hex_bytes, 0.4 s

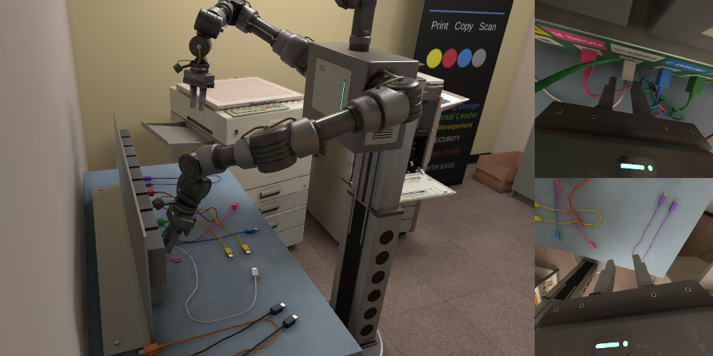R -225 437 1498, -5 100 -7, -78 0 62, 32. L -249 729 1043, -37 91 -15, -37 0 93, 27. Base. Camera 789, 3 43 90, 100 -6 0

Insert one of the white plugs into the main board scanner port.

800800800800800800B638F0807842800800800C20800800800
